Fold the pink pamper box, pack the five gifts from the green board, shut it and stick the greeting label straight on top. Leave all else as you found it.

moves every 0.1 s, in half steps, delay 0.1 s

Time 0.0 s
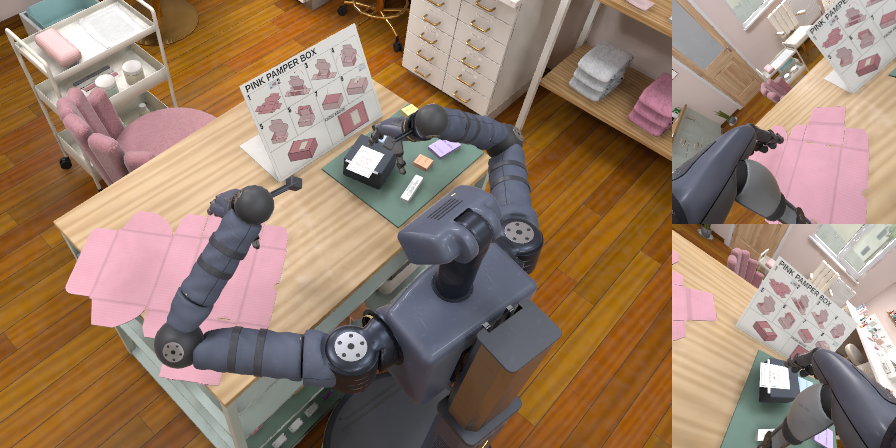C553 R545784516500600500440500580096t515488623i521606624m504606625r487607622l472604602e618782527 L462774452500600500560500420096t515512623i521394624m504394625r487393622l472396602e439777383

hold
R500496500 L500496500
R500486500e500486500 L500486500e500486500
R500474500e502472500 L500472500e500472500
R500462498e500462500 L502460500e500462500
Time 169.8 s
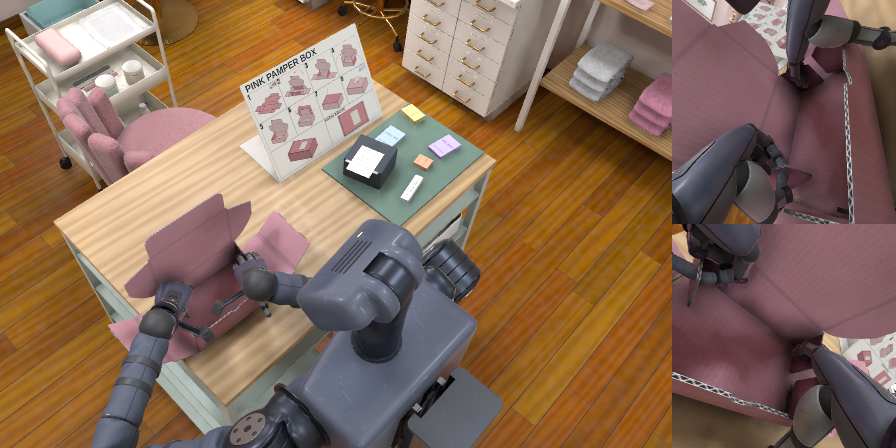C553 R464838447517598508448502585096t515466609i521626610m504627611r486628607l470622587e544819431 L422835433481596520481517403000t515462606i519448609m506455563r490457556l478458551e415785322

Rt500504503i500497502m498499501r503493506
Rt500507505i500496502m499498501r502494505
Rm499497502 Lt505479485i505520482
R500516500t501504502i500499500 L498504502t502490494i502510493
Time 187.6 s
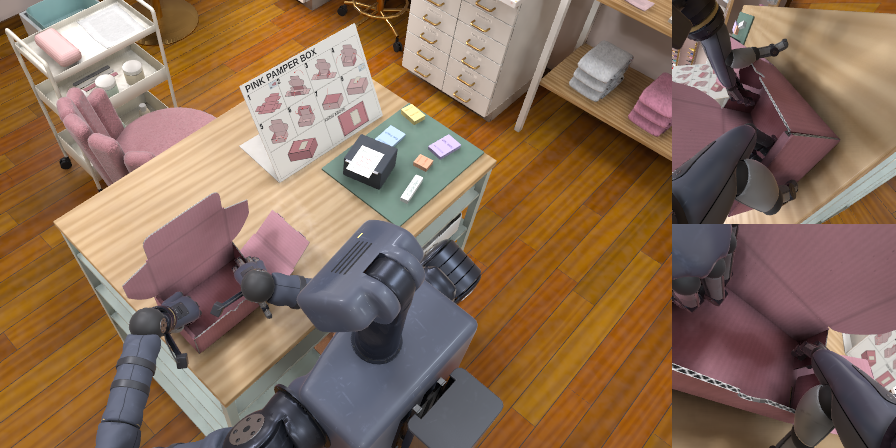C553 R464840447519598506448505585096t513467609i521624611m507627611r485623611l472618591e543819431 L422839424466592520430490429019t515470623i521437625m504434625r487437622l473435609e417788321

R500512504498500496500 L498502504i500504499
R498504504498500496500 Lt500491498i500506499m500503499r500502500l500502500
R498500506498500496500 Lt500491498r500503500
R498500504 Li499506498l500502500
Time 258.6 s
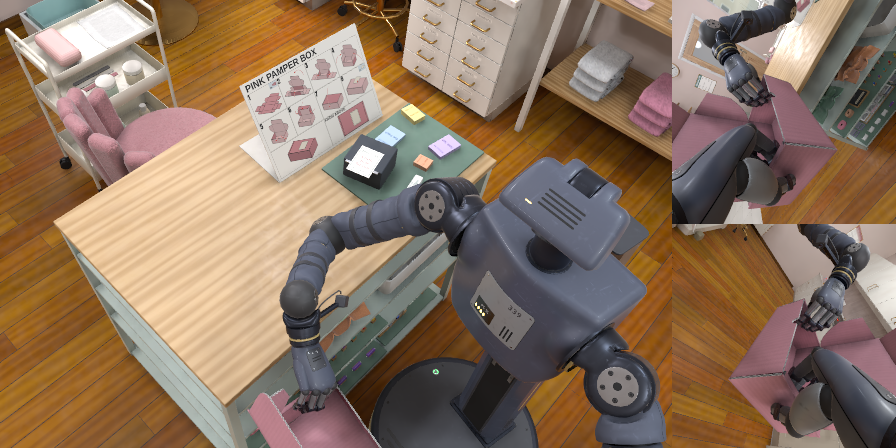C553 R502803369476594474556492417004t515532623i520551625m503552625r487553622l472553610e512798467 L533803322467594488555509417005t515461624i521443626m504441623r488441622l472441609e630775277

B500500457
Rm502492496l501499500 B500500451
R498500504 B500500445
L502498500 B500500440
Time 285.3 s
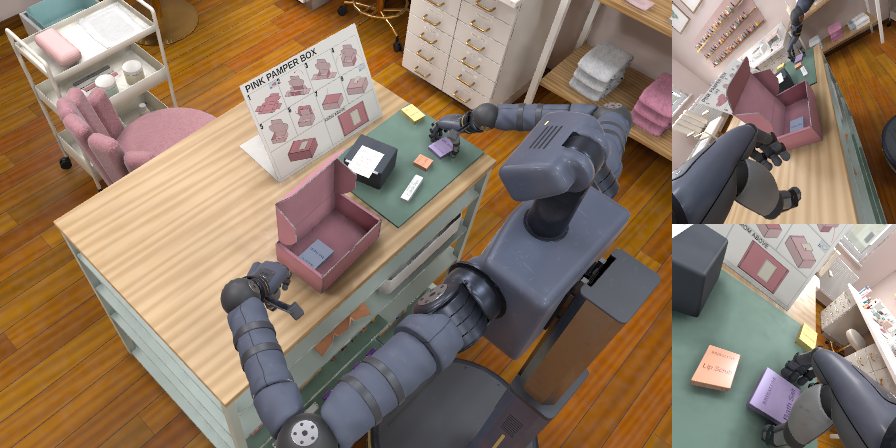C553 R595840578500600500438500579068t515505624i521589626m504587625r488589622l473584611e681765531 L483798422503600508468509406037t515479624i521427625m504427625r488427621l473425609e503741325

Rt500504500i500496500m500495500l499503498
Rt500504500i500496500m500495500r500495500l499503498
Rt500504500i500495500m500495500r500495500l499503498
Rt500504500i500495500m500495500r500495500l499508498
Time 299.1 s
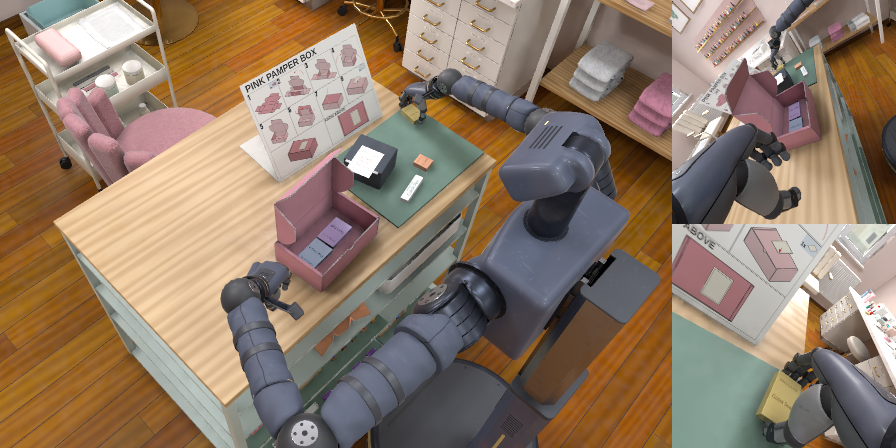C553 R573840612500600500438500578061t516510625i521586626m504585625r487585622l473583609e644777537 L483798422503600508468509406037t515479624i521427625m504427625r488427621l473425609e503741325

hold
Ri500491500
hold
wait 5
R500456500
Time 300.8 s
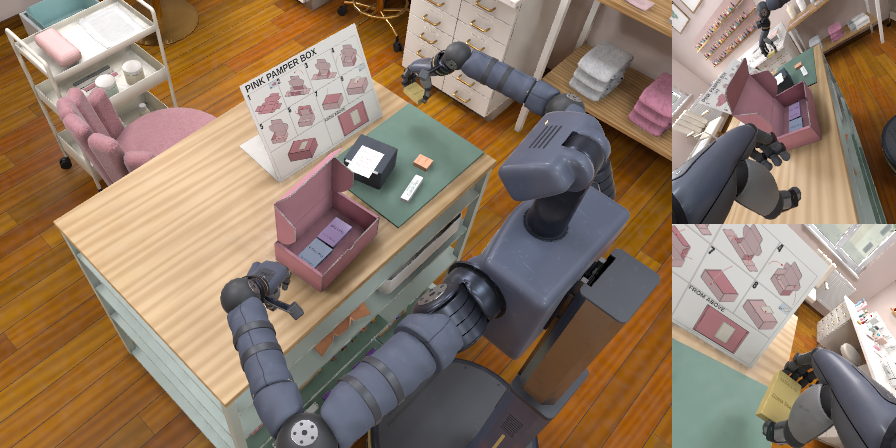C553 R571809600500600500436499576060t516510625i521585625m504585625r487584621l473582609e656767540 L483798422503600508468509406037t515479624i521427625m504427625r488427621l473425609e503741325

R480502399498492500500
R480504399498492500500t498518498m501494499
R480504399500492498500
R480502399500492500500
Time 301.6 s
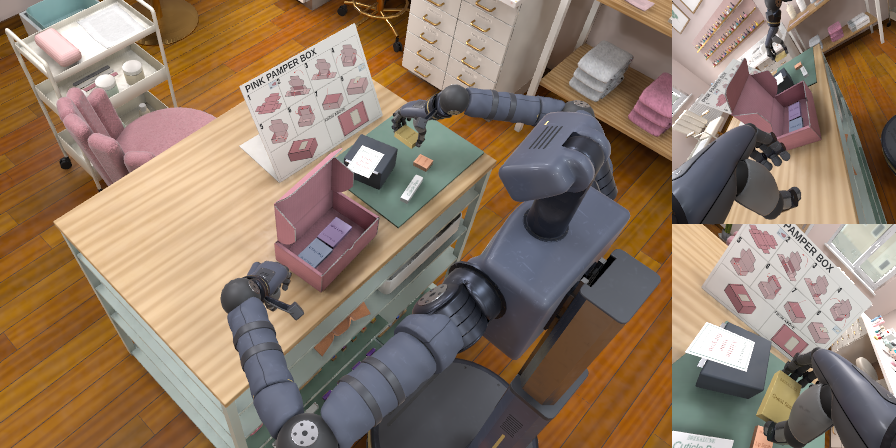C553 R562809555500600500428499569060t515510625i521585625m504585625r487585621l473582609e661771537 L483798422503600508468509406037t515479624i521427625m504427625r488427621l473425609e503741325

R480500401500492500500
R480502401500492498500t500518498
R480502399500492498500
R476502401498492500500
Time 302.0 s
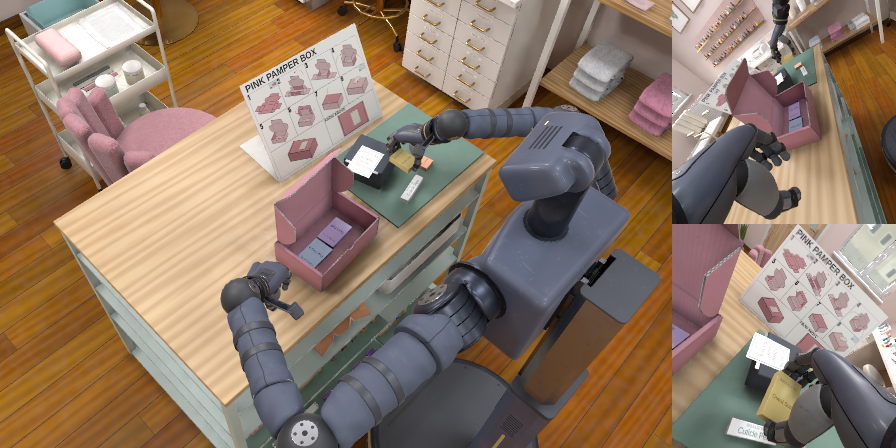C553 R558810532500600500424500565060t515510624i521585625m504585625r487585621l473582609e654775537 L483798422503600508468509406037t515479624i521427625m504427625r488427621l473425609e503741325

R470502403498494500500
R461502407500496500500
R449502412500496500500e405528481
R439504418e399522476
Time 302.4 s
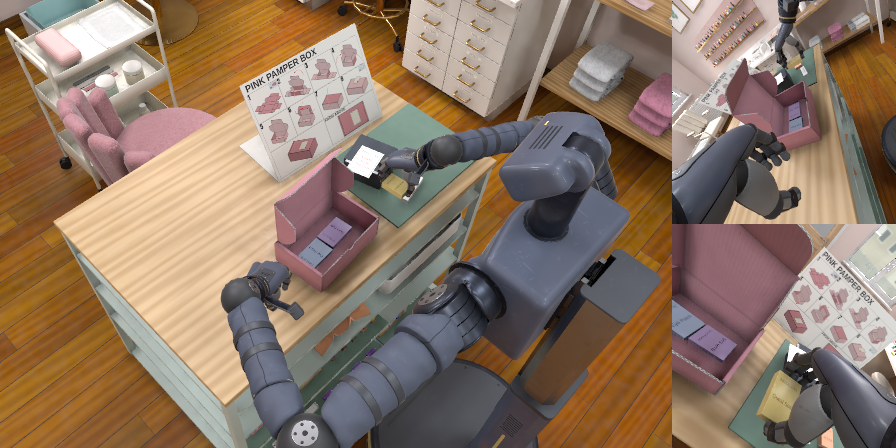C553 R552810511500600500421500561060t515510624i521585625m504585625r487585621l473582609e639783535 L483798422503600508468509406037t515479624i521427625m504427625r488427621l473425609e503741325

R431506424t501518498r501497500e397520466
R427506427e398518460
R427506429e402512454
R425506433e410508451
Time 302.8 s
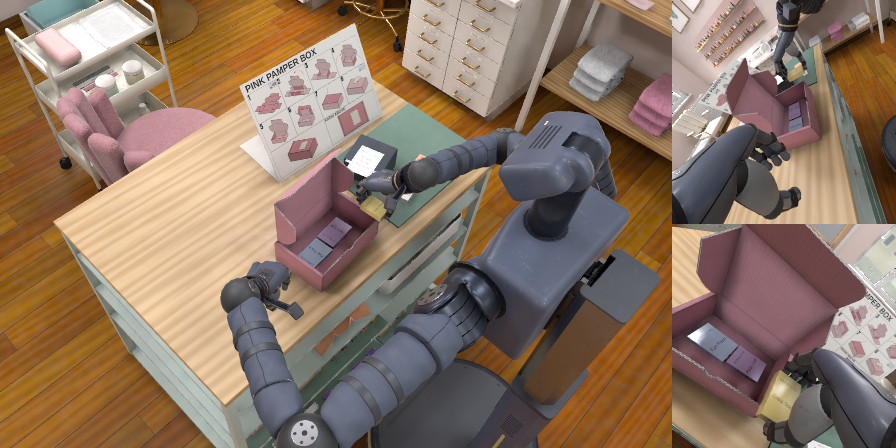C553 R537811493500600500420500560060t515510625i521585625m504585625r488585621l473582609e617787527 L482798422503600508468509406037t515479624i521427625m504427625r488427621l473425609e503741325

R422508437e416502447
R418516447e426500449
R413522463e436496450
R411536485e450496458
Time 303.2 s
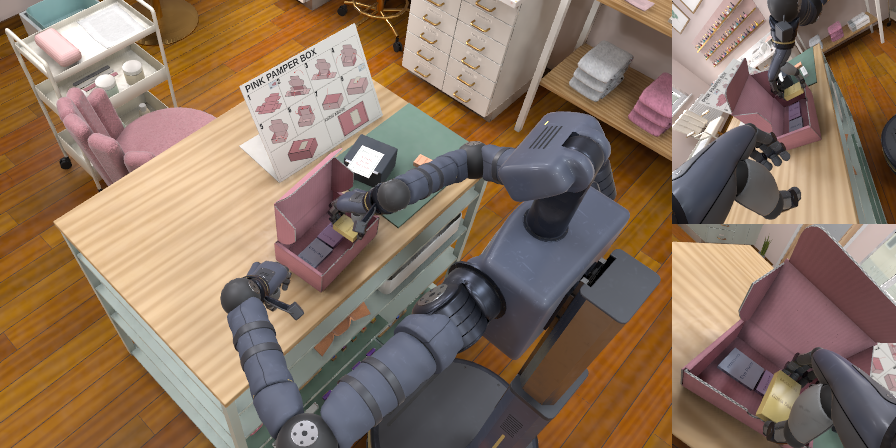C553 R517815478500600500420500560060t515510625i521585625m504585625r488585621l473582609e594788513 L482798422503600508468509406037t515479624i521427625m504427625r488427621l473425609e503741325

R420550501
R448574506
R476588505
R494578504
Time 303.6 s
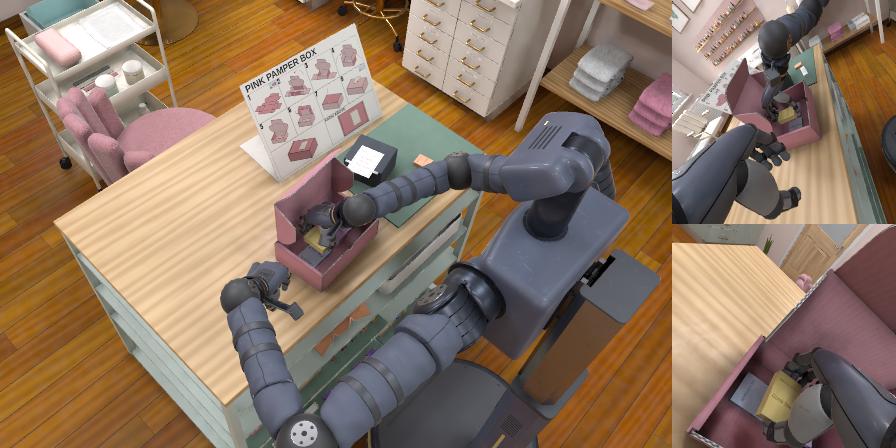C553 R502825477501600500420501560060t515510625i521585625m504585625r488585621l473582609e589789507 L482798422503600508468509406037t515479624i521427625m504427625r488427621l473425609e503741325

R500554502
R502528502
hold
hold
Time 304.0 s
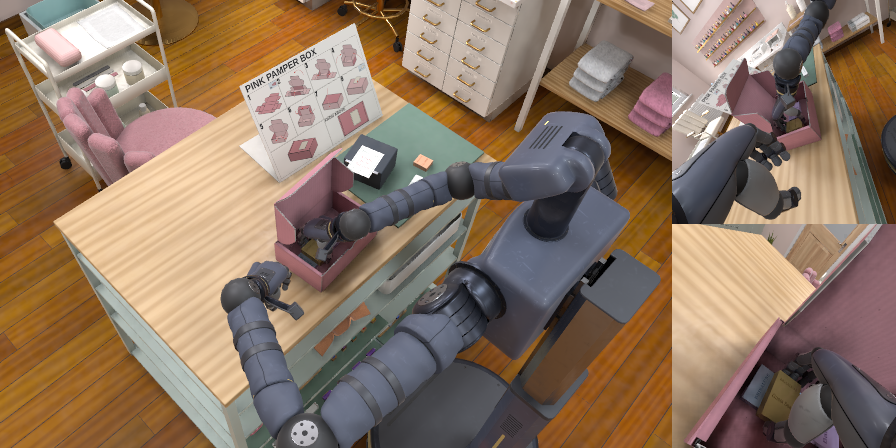C553 R501838478500600500420500560060t515510625i521585625m504585625r488585621l473582609e592793504 L483798422503600508468509406037t515479624i521427625m504427625r488427621l473425609e503741325

hold
Rt500509500i500495500m500497500r500498500
Rt500501500i500499500m500499500r500499500
Rt500499500i500502500m500502500r500502500l500502500
Rt500498500i500503500m500503500r500503500l500503500
Rt500497500i500504500m500504500r500505500l500505500
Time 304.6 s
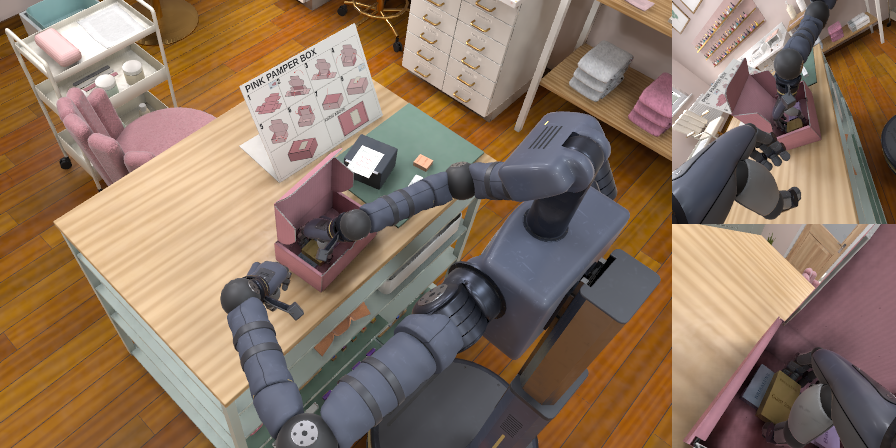C553 R502838478500600500420500560064t516508625i521587625m504586625r488586621l473583609e592793504 L482798422503600508468509406037t515479624i521427625m504427625r488427621l473425609e503741325

Rt500493500i500506500m500506500r500506500l500510499
Ri500504500m500504500r500505500l500509498
hold
Rl500501500
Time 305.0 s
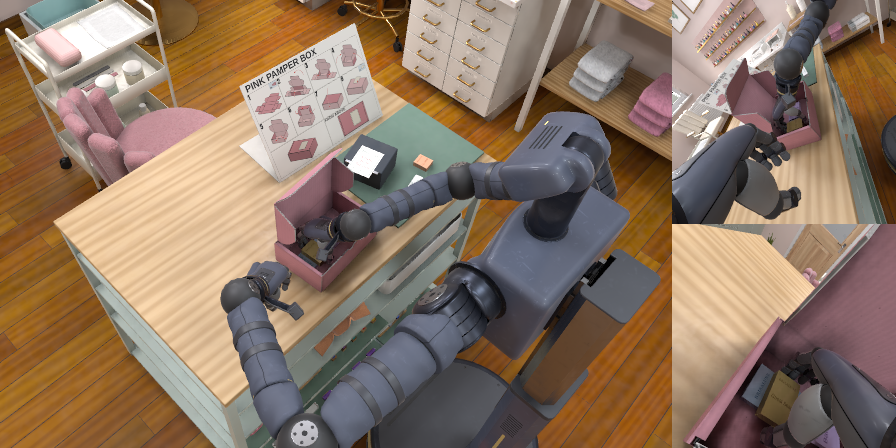C553 R502838478500600500420500560075t516502625i521592625m504592625r488592621l473593607e592793504 L483798422503600508468509406037t515479624i521427625m504427625r488427621l473425609e503741325

hold
hold
hold
hold
R500496500l500501500
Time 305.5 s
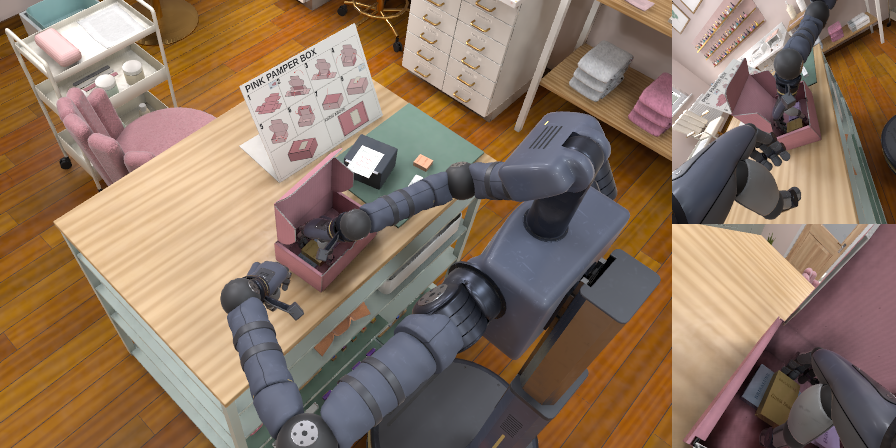C553 R502838478500600500420500560076t516501625i521592625m504592625r488593621l473594608e592793504 L483798422503600508468509406037t515479624i521427625m504427625r488427621l473425609e503741325

R500474500e494486510
R502438500e489474516
R506416502e487470519
R508410504e487468519
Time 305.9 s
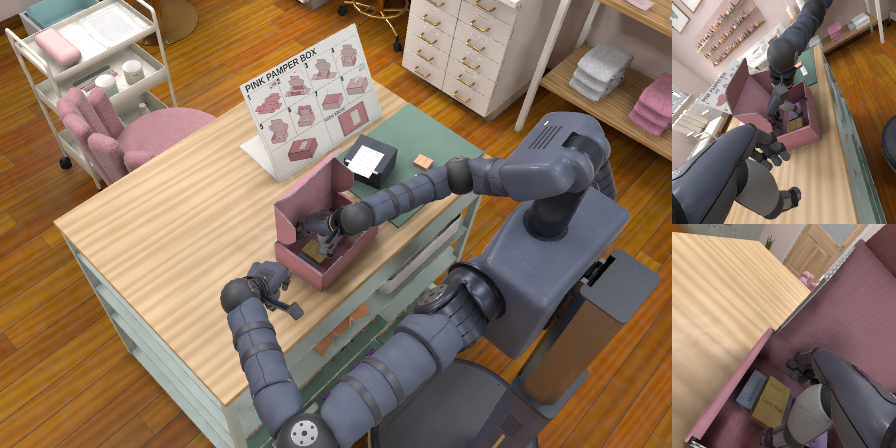C553 R502826478499600500420500560076t516501625i521592625m504592625r488593621l473593608e590789507 L482798422503600508468509406037t515479624i521427625m504427625r488427621l473425609e503741325

R508430504
R504466502
R502494500
hold
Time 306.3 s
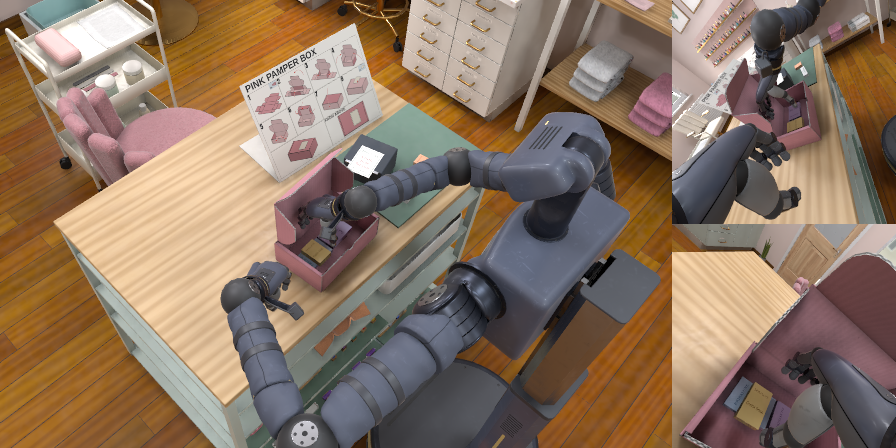C553 R503817478500600500420500560076t516501625i521592625m504592625r488593621l473593608e588786509 L482798422503600508468509406037t515479624i521427625m504427625r488427621l473425609e503741325

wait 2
R542486492t499503500i500496500m500496500r500495500l500496501
R582472491t499504500i500495500m500495500
R596472504
R597476524t500504500i500498500
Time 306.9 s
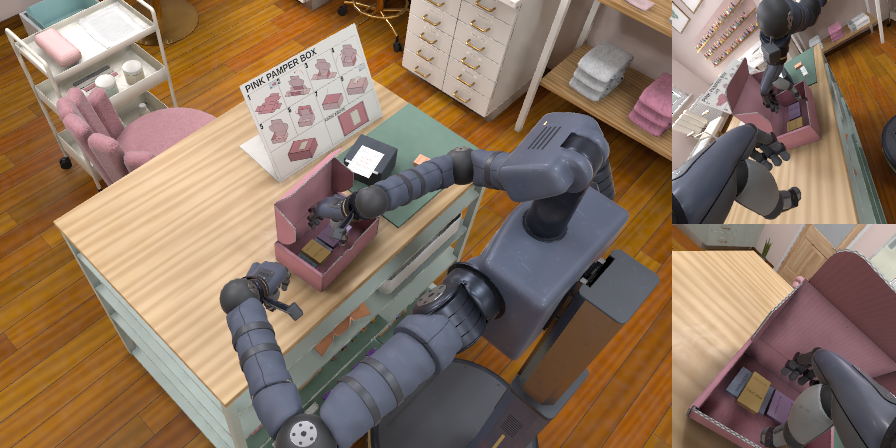C553 R512814477500600500420500560071t515503625i521589625m504589625r488589621l474587610e593787512 L482798422503600508468509406037t515479624i521427625m504427625r488427621l473425609e503741325

R592482545t501506500i500496500m500498500e572500553
R582488559t500502500i500499500m500499500e580492555
R577492567t500505500i500497500m500498500e588492553
R577492569t500499500i500501500m500501500l499504499e594490549
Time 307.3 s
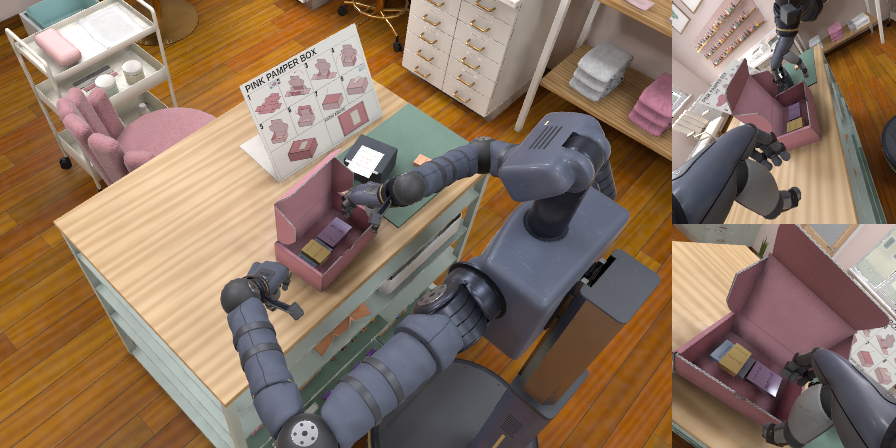C553 R531810486499600500420499560063t515508625i521585625m504586625r488588621l474585610e608788523 L482798422503600508468509406037t515479624i521427625m504427625r488427621l473425609e503741325

R575492571e600484542
R571492573i500502500e603478538
R567496578e605472530
R561496582t500499500e607466524
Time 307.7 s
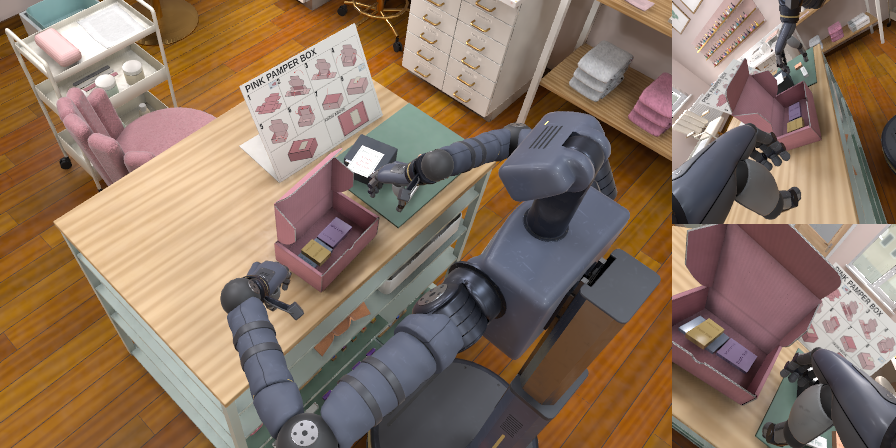C553 R550808504499600500420500560064t515508625i521586625m504587625r488588621l473589609e636783534 L483798422503600508468509406037t515479624i521427625m504427625r488427621l473425609e503741325

R555496586
R551498588
R545500590
R541500593500498500500
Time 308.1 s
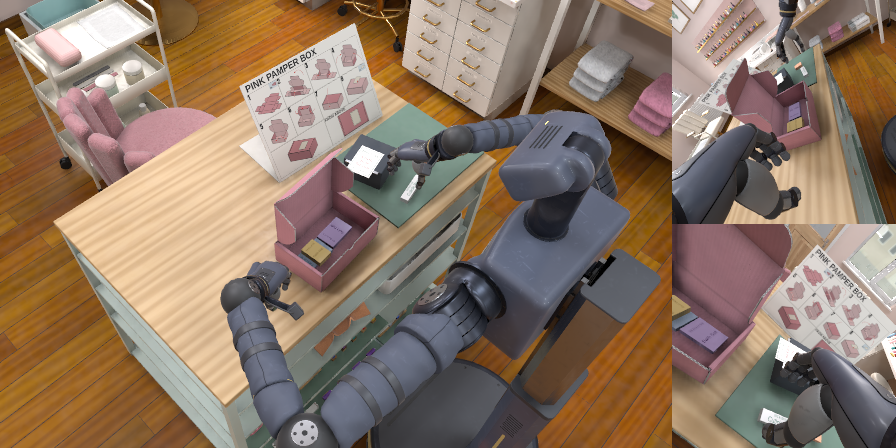C553 R560808521500600500420500560065t515507625i521587625m504587625r488588621l473589609e654777537 L483798422503600508468509406037t515479624i521427625m504427625r488427621l473425609e503741325

R539500595
R539502595
R539504593
R539508591
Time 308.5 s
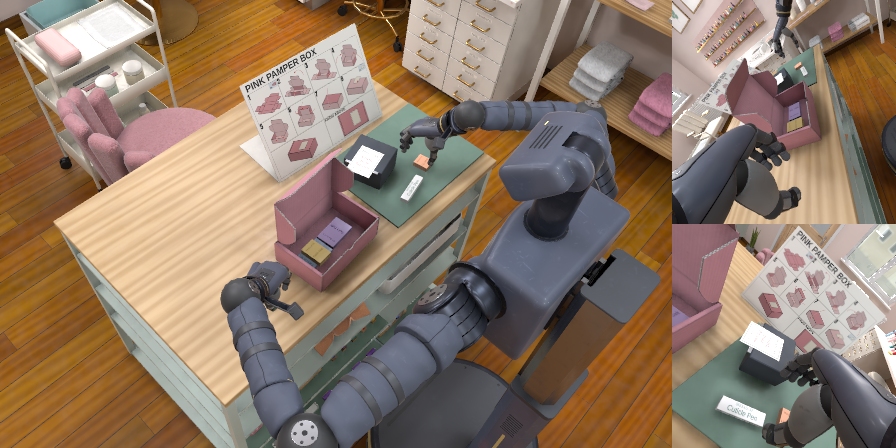C553 R570808544500600500419500559065t515507625i521587625m504587625r488588621l473589609e672766535 L483798422503600508468509406037t515479624i521427625m504427625r488427621l473425609e503741325

R535526583
R528546567
R517552537
R506546512
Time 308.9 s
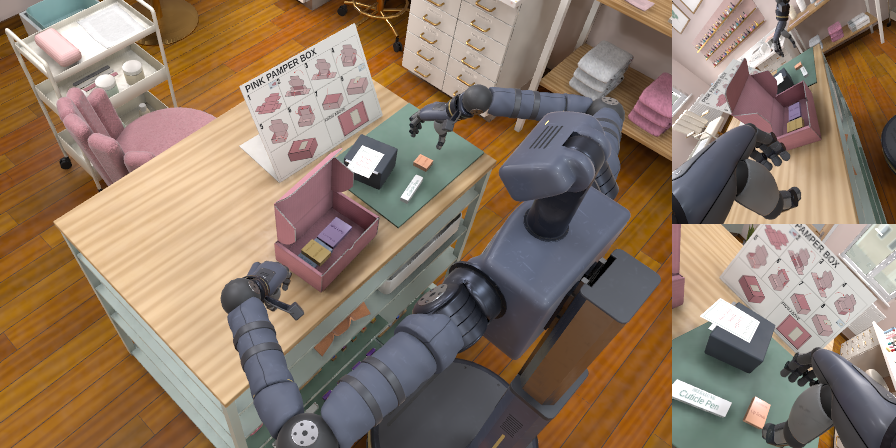C553 R577814559500600499419500559065t515507625i521587625m504587625r488588621l473589609e677764534 L483798422503600508468509406037t515479624i521427625m504427625r488427621l473425609e503741325

R500526500
hold
hold
hold
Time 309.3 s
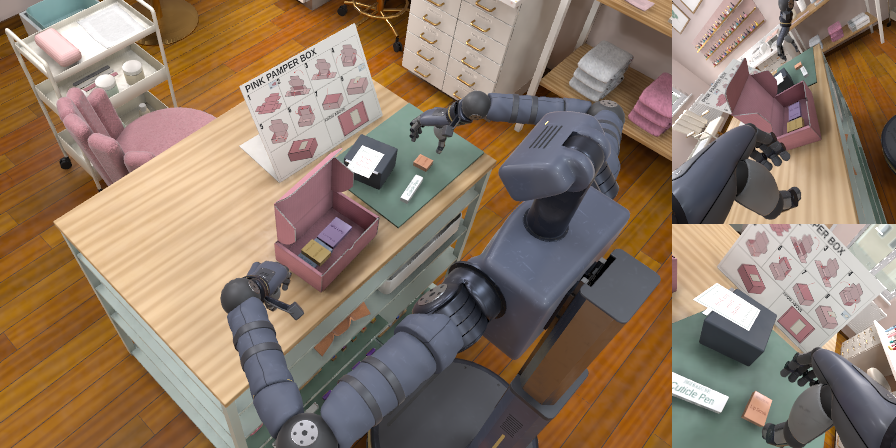C553 R578820561500600500420500559065t515507625i521587625m504587625r488588621l473589609e677766533 L483798422503600508468509406037t515479624i521427625m504427625r488427621l473425609e503741325

R500532500500498500500e498504500
R500564502500496500500
R500574502
R500570500
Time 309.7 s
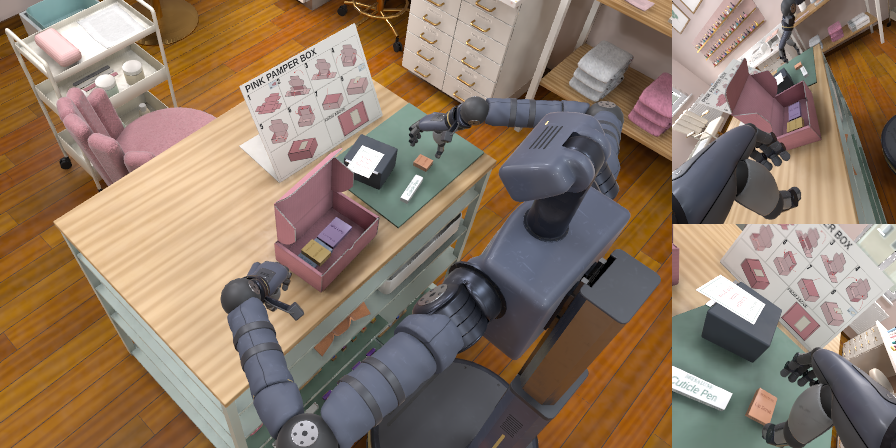C553 R578827561500600500419500558065t515507625i521587625m504587625r488588621l473589609e676767533 L483798422503600508468509406037t515479624i521427625m504427625r488427621l473425609e503741325

R502556500
R502538500
R500518500
hold
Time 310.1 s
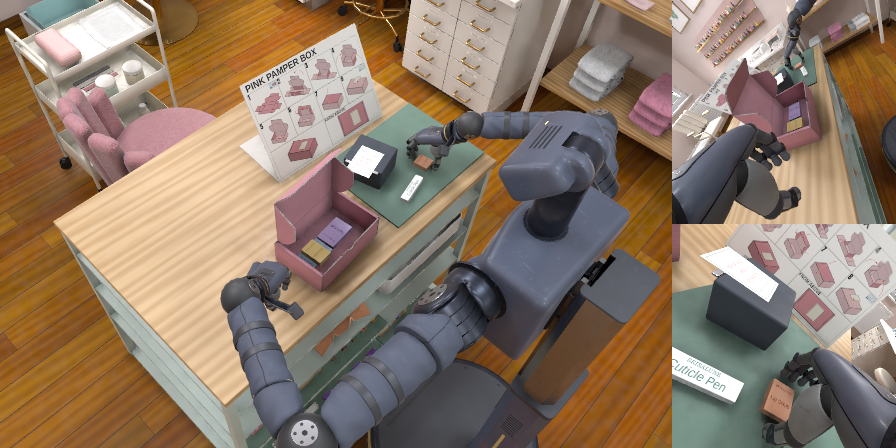C553 R578839561500600500418500558065t515507625i521587625m504587625r488588621l473589609e675772532 L483798422503600508468509406037t515479624i521427625m504427625r488427621l473425609e503741325

R500500500
hold
Rt500503500i500496500m500496500r500496500l500497500
Rt500504500i500495500m500495500r500495500
Ri500495500m500495500r500495500l499496500
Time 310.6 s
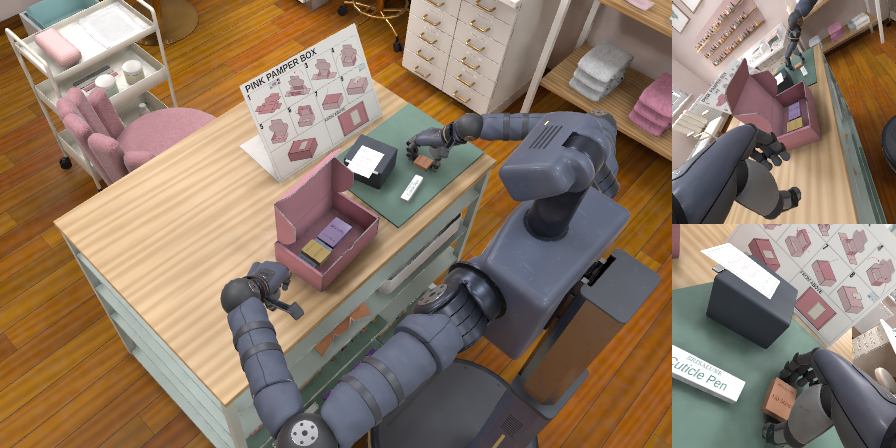C553 R578840561500600500419500558062t515508625i521585625m504585625r488586621l473587610e675772532 L483798422503600508468509406037t515479624i521427625m504427625r488427621l473425609e503741325

Rt500504500i500495500m500495500r500495500l499496500
Rt500504500i500495500m500495500r500495500l500496500
Rt500504500i500495500m500495500r500495500l500496500
Rt500504500i500495500m500495500r500495500l500496500
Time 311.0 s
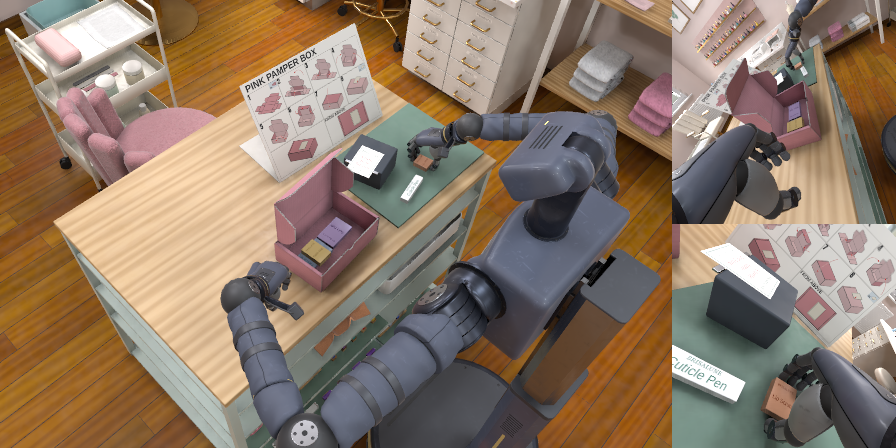C553 R578840561500600500419500558049t515514625i521577625m504578625r488579621l473581609e675772532 L483798422503600508468509406037t515479624i521427625m504427625r488427621l473425609e503741325

Rt500504500i500495500m500495500r500495500l500496500
Rt500504500i500495500m500495500r500495500l500496500
Rt499500500i500495500m500495500r500495500l500496500
Rt500504499i500498499m500499499r500495500l500493500
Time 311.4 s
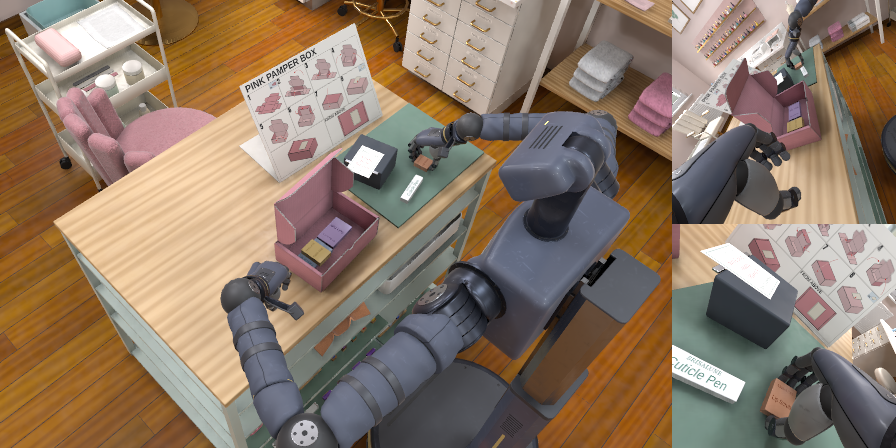C553 R578840561500600500419500558043t515515625i521573626m504573626r488572621l472576609e675772532 L483798422503600508468509406037t515479624i521427625m504427625r488427621l473425609e503741325

Rt501512498i500496499m500499499
Rt502519497i500494499m500498499
Rt501518497i500492499m500496499
Rt501517497i499489498m500494499r500497500l500498500
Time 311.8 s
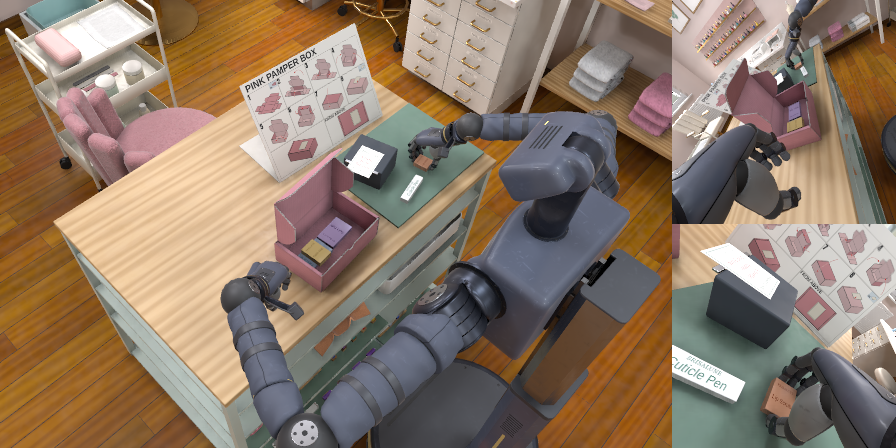C553 R578840561500600500419500558041t516518624i521574625m504574625r488570622l472571609e675772532 L483798422503600508468509406037t515479624i521427625m504427625r488427621l473425609e503741325

Rm500493499
hold
Rt500517497m500493498
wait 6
R500456500
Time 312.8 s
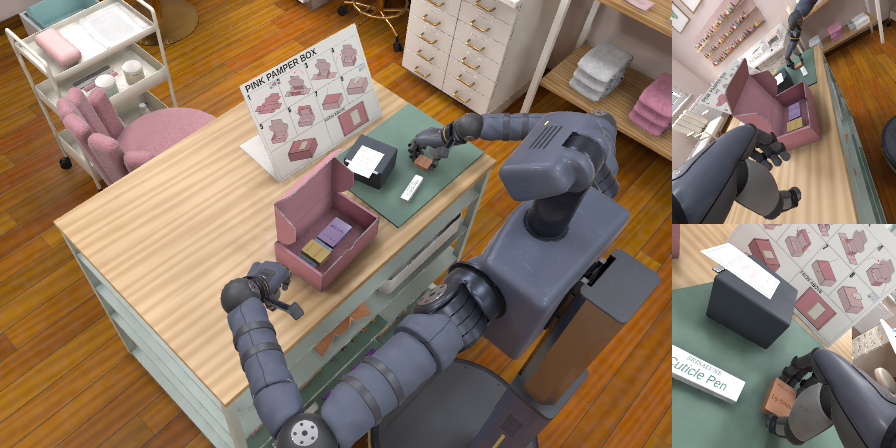C553 R578840561500600500419500558040t515518624i521573625m504573625r488568622l472569609e675772532 L483798422503600508468509406037t515479624i521427625m504427625r488427621l473425609e503741325

R500414500
R500398498
R496400490
R485412473
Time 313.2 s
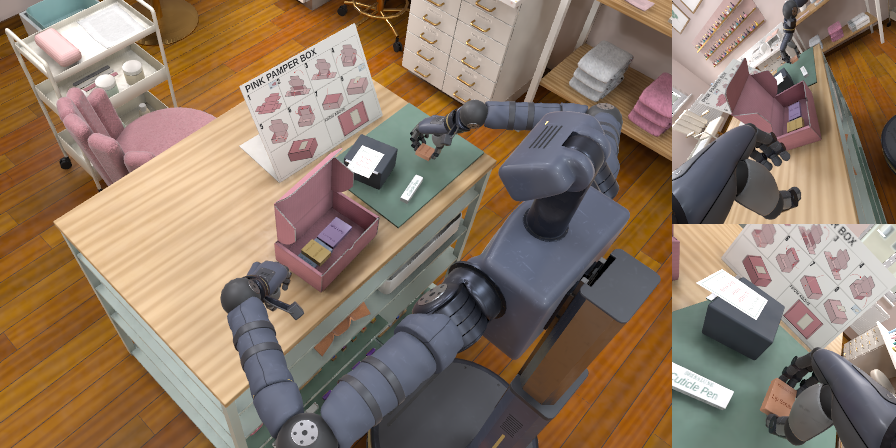C553 R578825561499600500419500558040t515518624i521573625m504573625r488568622l472569609e677767533 L483798422503600508468509406037t515479624i521427625m504427625r488427621l473425609e503741325

R474428453
R463456431
R457482418500502498500e456520514
R455498412
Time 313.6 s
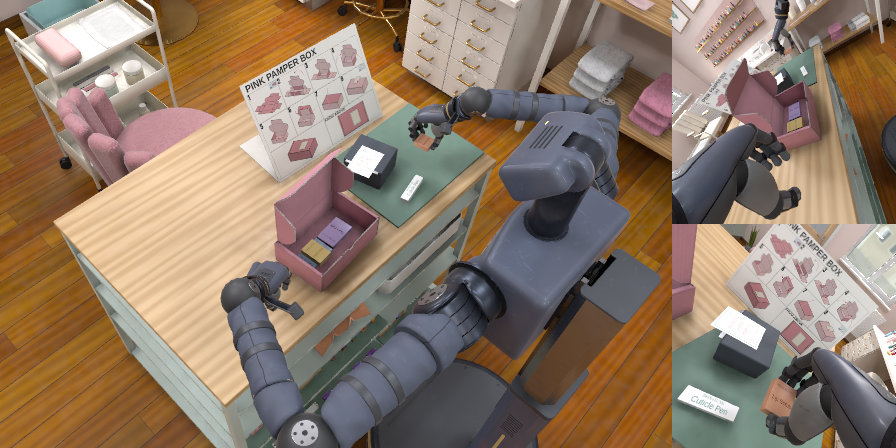C553 R571809549500600500419500558040t515518624i521573625m504573625r488568622l472569609e671767536 L483798422503600508468509406037t515479624i521427625m504427625r488427621l473425609e503741325

R453502412500502500500
R453504412
R453502412
R451502412
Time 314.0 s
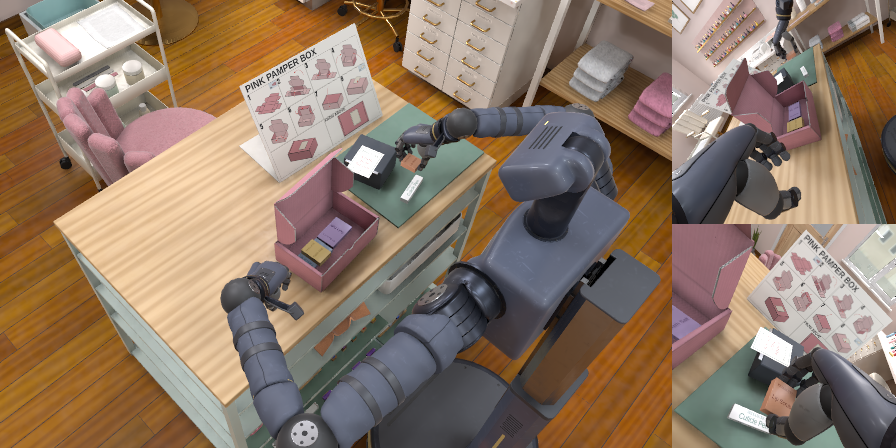C553 R562809531500600500420500559040t515518624i521573625m504573625r488568622l472569609e660773537 L483798422503600508468509406037t515479624i521427625m504427625r488427621l473425609e503741325

R449504414500502500500
R445504418
R439504422e399528482
R433506426e397522476
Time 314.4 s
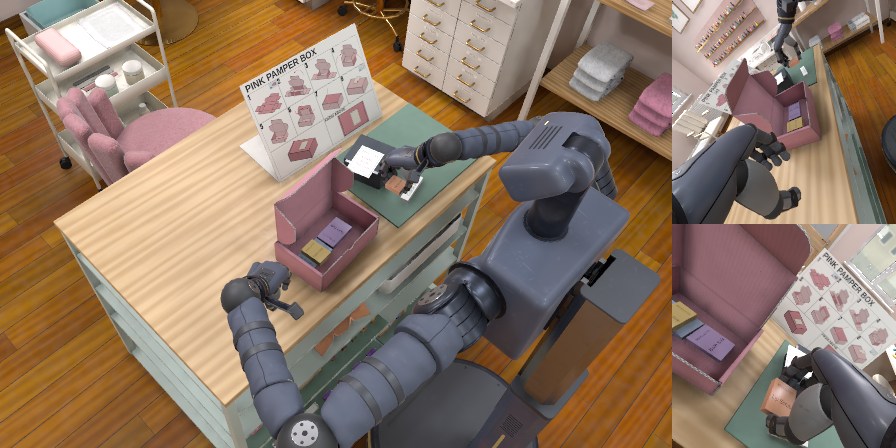C553 R549810510500600500420500560040t515518624i521573625m504573625r488568622l472569609e634784533 L483798422503600508468509406037t515479624i521427625m504427625r488427621l473425609e503741325

R429508431e399520468
R427506433e403516462
R426508435e408512457
R420514447e416506457
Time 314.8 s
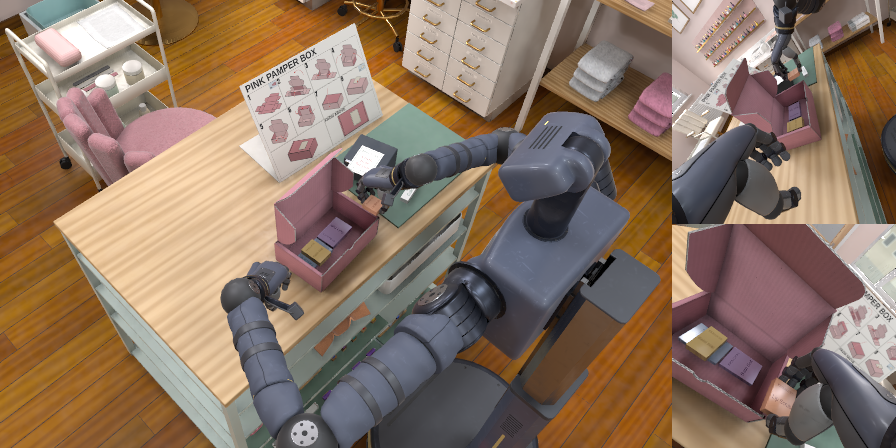C553 R533812495500600500420500560040t515518624i521573625m504573625r488568622l472569609e613788525 L482798422503600508468509406037t515479624i521427625m504427625r488427621l473425609e503741325

R419522467
R430538507
R447556538
R469576539
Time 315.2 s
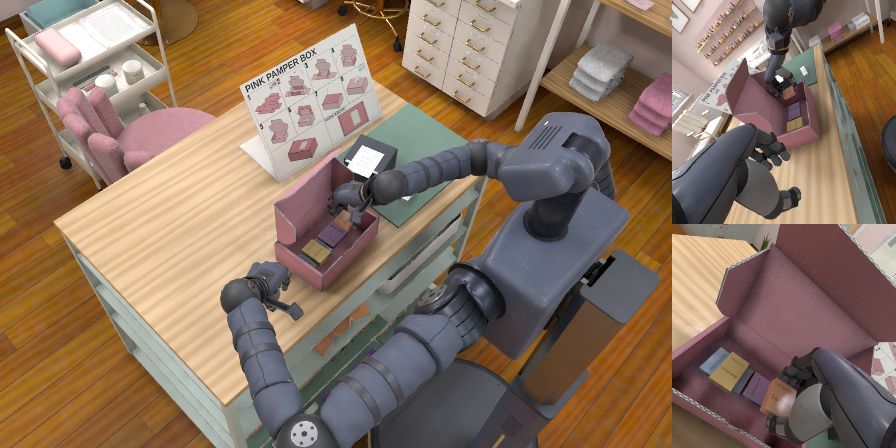C553 R518817490501600500420500560040t515518624i521573625m504573625r488568622l472569609e603788520 L482798422503600508468509406037t515479624i521427625m504427625r488427621l473425609e503741325

R489588522
R498576508e518522491
R502554502
R502528502t499517497
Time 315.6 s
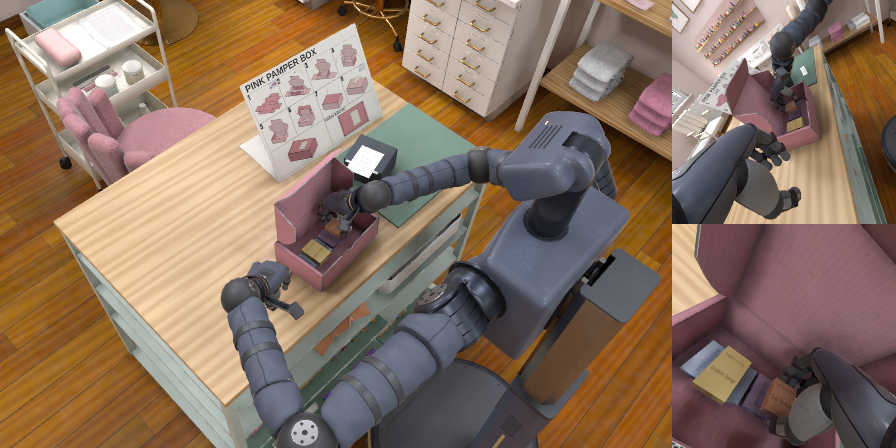C553 R513835495500600500420500560040t515518624i521573625m504573625r488568622l472569609e606793517 L483797422503600508468509406037t515479624i521427625m504427625r488427621l473425609e503741325

hold
hold
hold
Rt500513498i500492499m500495499
